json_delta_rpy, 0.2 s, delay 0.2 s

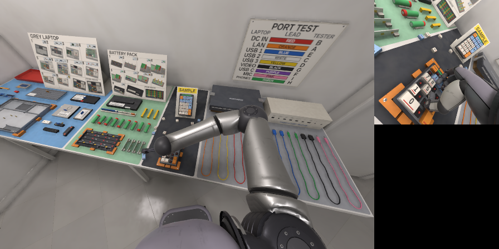R 414 32 35, -15 4 -99, 95 -28 -15, 14, tips 14 20 91, 14 58 92, 5 36 60, -8 34 53. Base. Head -8 52. Camera 125 -12 617, 61 -9 -79, -14 -99 0

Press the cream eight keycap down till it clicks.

{"arm": {"position": {"x": -2.9, "y": 2.8, "z": -0.4}}}
